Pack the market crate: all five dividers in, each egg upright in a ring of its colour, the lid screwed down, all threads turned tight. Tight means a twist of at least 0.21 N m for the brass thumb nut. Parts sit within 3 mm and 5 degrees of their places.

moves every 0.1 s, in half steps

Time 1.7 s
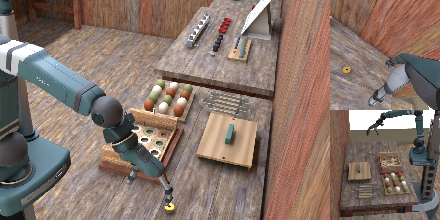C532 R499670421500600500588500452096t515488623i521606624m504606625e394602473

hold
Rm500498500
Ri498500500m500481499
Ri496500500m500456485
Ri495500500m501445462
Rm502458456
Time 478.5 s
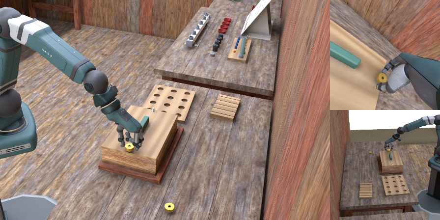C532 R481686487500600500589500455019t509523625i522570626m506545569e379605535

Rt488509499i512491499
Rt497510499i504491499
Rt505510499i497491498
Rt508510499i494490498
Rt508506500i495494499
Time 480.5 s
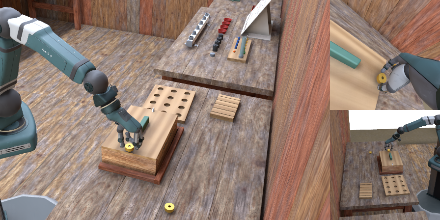C532 R481686487500600500589500455017t505524625i525568626m506545569e379605535

Rt493509499i507492499
R500500500t502510499i499491498
Rt507511499i494490498
Rt509506500
Ri496495499
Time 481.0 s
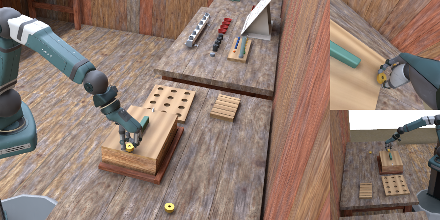C532 R481686487500600500589500455003t500533624i530559625m506545569e379605535

Rt508504499i495496498
Rt509504499i494496498
Rt511504499i493496498
Rt512505499i493496498
Rt513506498i493495498
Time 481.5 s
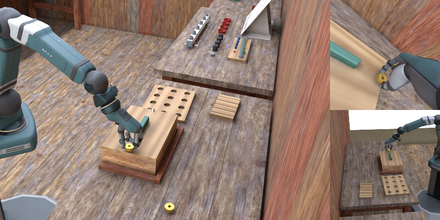C532 R481686488500600500589500455010t505529625i523563626m506545569e379605535

Rt512508498i493494498
Rt511509498
Rt506500500i496501500
Rt504497500i498503500
Rt502495500i499505500
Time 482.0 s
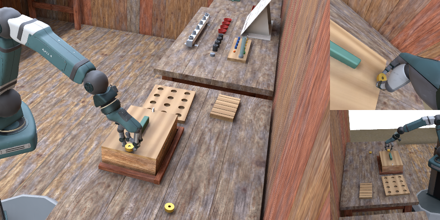C532 R481686488500600500589500455015t516526625i515567626m506545569e379605535

Rt498496499i502504499
Rt491499499i509501499
Rt484504500i515496500
Rt483508500i516493500
Rt489509500i510492500
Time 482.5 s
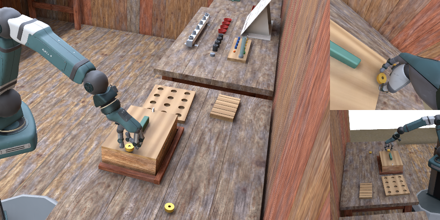C532 R481686487500600500589500455015t502525625i529567625m506545569e379605535

Rt498510499i501491499
Rt505511499i495490498
Rt508510499i494490498
Rt508506500i495494499
Rt508505500i495495499
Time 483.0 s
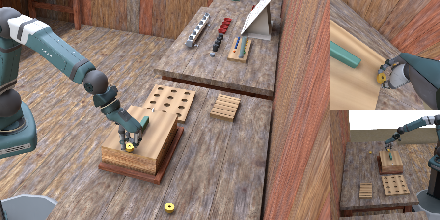C532 R481686487500600500589500455004t500533624i529559625m506545569e379605535

Rt509504500i494496498
Rt511504499i494496498
Rt512505498i493496497
Rt513506498i493495497
Rt513507498i493494498
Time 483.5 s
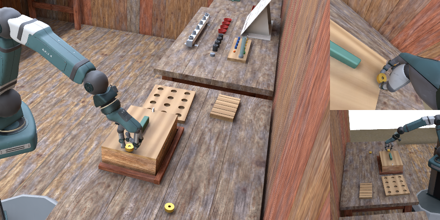C532 R481686488500600500589500455012t508528624i521565625m506545569e379605535

Rt512509498i494493498
hold
Rt505499500i498502500
Rt503496500i499505500
Rt501495500
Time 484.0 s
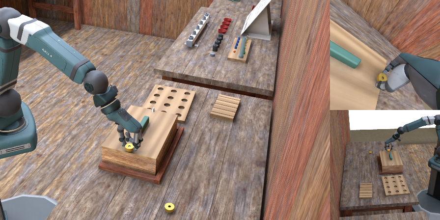C532 R481686488500600500589500455017t517524625i515569625m506545569e379605535

Rt493497500i505502500
Rt486501500i512498500
Rt482507500i516494500
Rt486509500i513492500
Rt495510499i506491499
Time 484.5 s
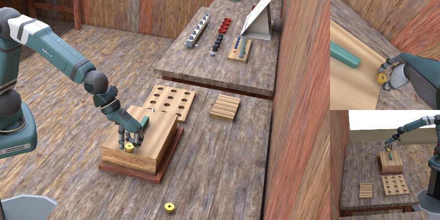C532 R481686487500600500589500455011t498529625i532564626m506545569e379605535

Rt503510499i498490498
Rt508510499i494490498
Rt509506500
Ri495495499
Rt509505499i495495498
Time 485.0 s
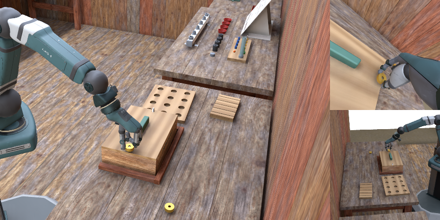C532 R481686487500600500589500455005t501532625i529559626m506545569e379605535

Rt510505499i494496498
Rt512505498i493496497
Rt512506498i492496497
Rt512507498i492494498
Rt511509498i493493498
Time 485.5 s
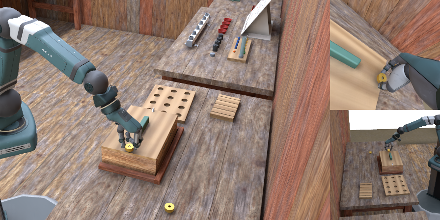C532 R481686487500600500589500455013t511526625i519565625m506545569e379605535

Rt510510498
R500500500t505500500i497501500
Rt503497499i499504500
Rt501496499i499505500
Rt497497500i503504500
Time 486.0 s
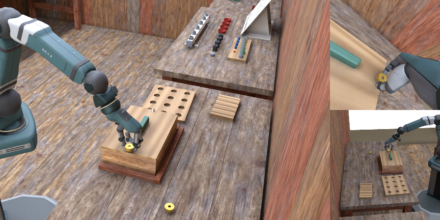C532 R481686488500600500589500455019t516523624i515569625m506545569e379605535

Rt489500500i510500500
Rt484505500i516495500
Rt484508500i516492500
Rt491509500i508492499
Rt500510500i500491499
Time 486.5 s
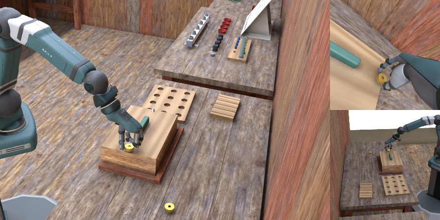C532 R481686487500600500589500455008t498530625i533562625m506545569e379605535

Rt506511499i494490498
Rt508509499i494491498
Rt509505500i496495499
Rt509504500i496496499
Rt510504499i495497498
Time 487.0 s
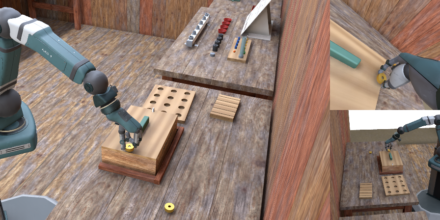C532 R481686487500600500589500455005t501532625i528559625m506545569e379605535

Rt511504499i494497498
Rt512505498i493497497
Rt512506498i492496498
Rt512507498i493495498
Rt511508498i495493498
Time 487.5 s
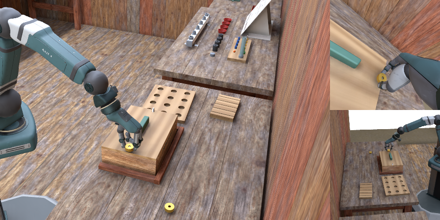C532 R481686487500600500589500455012t512527624i518565625m506545569e379605535

hold
Rt505498500i498503500
Rt503495499i499506500
Rt500495500i500506500
Rt492498500i506503500
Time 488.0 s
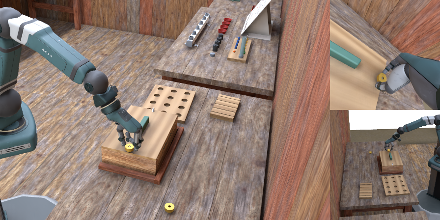C532 R481686488500600500589500455020t516522624i515570625m506545569e379605535

Rt485503500i514497500
Rt482508500i516493500
Rt488509500i512491500
Rt496509500i503491500
Rt505510499i497490498
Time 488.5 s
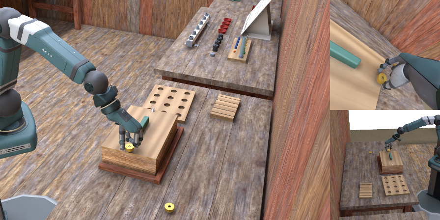C532 R481686488500600500589500455005t498532625i532560625m506545569e379605535

Rt508510499i494490498
Rt508506500i495494498
Rt508505500i495496499
Rt509504499i495496498
Rt510504499i494497498
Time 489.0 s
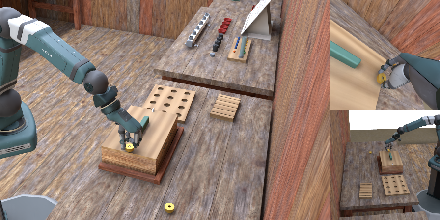C532 R481686488500600500589500455006t502531624i528560625m506545569e379605535

Rt511505498i493496497
Rt512506498i492496498
Rt513507498i493495498
Rt512508498i494493498
Rt510509498
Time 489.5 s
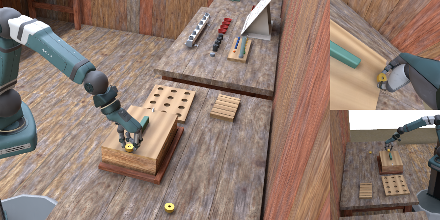C532 R481686487500600500589500455013t513527625i516565625m506545569e379605535

Rt505499500i497502500
Rt503496500i499505500
Rt501495500i499505500
Rt495497500i504503500
Rt488501500i511499500
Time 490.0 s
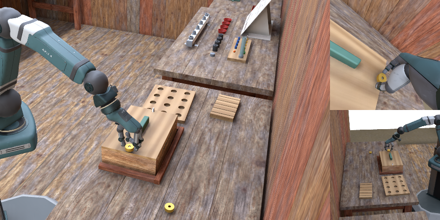C532 R481686488500600500589500455020t514522625i517570626m506545569e379605535

Rt483506500i516494500
Rt485508500i515492500
Rt493509499i507492499
Rt502510499i499491498
Rt507511499i494490498
